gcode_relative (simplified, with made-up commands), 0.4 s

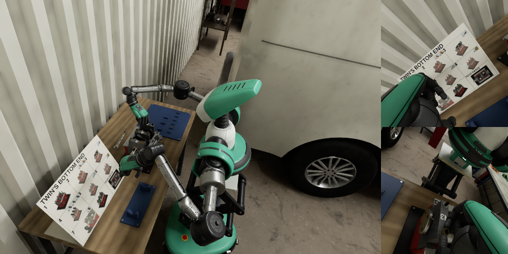R 514 -116 176, 0 0 -100, -96 27 -1, 5, tips 17 32 106, 18 61 108, 7 44 74, -10 40 66, -22 39 59. L 381 340 281, 0 1 -100, -100 1 0, 22, tips 15 -21 124, 15 -72 125, 6 -43 74, -10 -40 66, -21 -39 60. Base. Camera 96 935 1112, 9 -77 -63, -96 -23 14

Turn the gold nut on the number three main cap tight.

T1 G91 G1 X0.4 Y0.1 Z-0.3 A0.0 B0.1 C-21.0 S0.0
T1 M100 (thumb) 0.8 2.6 -2.6
T1 M100 (index) 0.9 -5.8 -3.4
T1 M100 (middle) 0.0 -0.1 -1.2
T1 M100 (little) 0.7 0.0 -1.1
